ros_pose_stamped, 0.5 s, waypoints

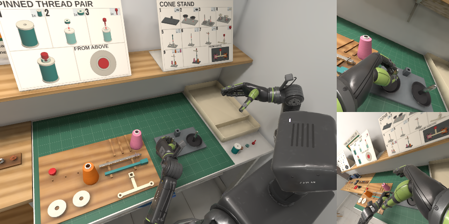R 357 -202 1183, 16 90 -42, 99 -17 0, 96, tips 15 -12 123, 21 106 124, 4 106 125, -13 107 122, -28 104 102. L 462 -30 885, 29 -79 -53, -94 -35 0, 7, tips 15 -36 124, 24 -59 125, 6 -58 125, -10 -40 60, -21 -39 55. Base. Camera 43 415 1681, 53 -48 -70, -56 -81 14
right_pose: {position: {x: 0.3569, y: -0.2019, z: 1.1827}, orientation: {x: -0.644, y: -0.543, z: -0.414, w: 0.347}}
right_gripper: {position: 0.0960}
right_thumb: {thumb_x: 0.0150, thumb_y: -0.0120, thumb_z: 0.1231}
right_index: {index_x: 0.0211, index_y: 0.1057, index_z: 0.1242}
right_middle: {middle_x: 0.0040, middle_y: 0.1062, middle_z: 0.1253}
right_ring: {ring_x: -0.0125, ring_y: 0.1067, ring_z: 0.1216}
right_little: {little_x: -0.0281, little_y: 0.1044, little_z: 0.1022}
left_pose: {position: {x: 0.4617, y: -0.0297, z: 0.8850}, orientation: {x: 0.718, y: -0.500, z: 0.396, w: 0.277}}
left_gripper: {position: 0.0067}
left_thumb: {thumb_x: 0.0149, thumb_y: -0.0363, thumb_z: 0.1242}
left_index: {index_x: 0.0237, index_y: -0.0586, index_z: 0.1252}
left_middle: {middle_x: 0.0058, middle_y: -0.0575, middle_z: 0.1251}
left_ring: {ring_x: -0.0096, ring_y: -0.0401, ring_z: 0.0598}
left_little: {little_x: -0.0210, little_y: -0.0393, little_z: 0.0545}
base: {forward: 0.0000, left: 0.0000, turn_left: 0.000}

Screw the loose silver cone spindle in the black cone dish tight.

right_pose: {position: {x: 0.3569, y: -0.2012, z: 1.1828}, orientation: {x: -0.644, y: -0.543, z: -0.413, w: 0.346}}
right_thumb: {thumb_x: 0.0149, thumb_y: -0.0119, thumb_z: 0.1231}
right_index: {index_x: 0.0211, index_y: 0.1056, index_z: 0.1243}
right_middle: {middle_x: 0.0039, middle_y: 0.1062, middle_z: 0.1253}
right_ring: {ring_x: -0.0126, ring_y: 0.1067, ring_z: 0.1216}
right_little: {little_x: -0.0282, little_y: 0.1043, little_z: 0.1022}
left_pose: {position: {x: 0.4625, y: -0.0303, z: 0.8832}, orientation: {x: 0.638, y: -0.600, z: 0.352, w: 0.332}}
left_gripper: {position: 0.0000}
left_thumb: {thumb_x: 0.0187, thumb_y: -0.0612, thumb_z: 0.1142}
left_index: {index_x: 0.0211, index_y: -0.0473, index_z: 0.1212}
left_middle: {middle_x: 0.0051, middle_y: -0.0454, middle_z: 0.1199}
left_ring: {ring_x: -0.0096, ring_y: -0.0410, ring_z: 0.0569}
left_little: {little_x: -0.0210, little_y: -0.0403, little_z: 0.0525}
base: {forward: -0.0001, left: 0.0002, turn_left: 0.000}
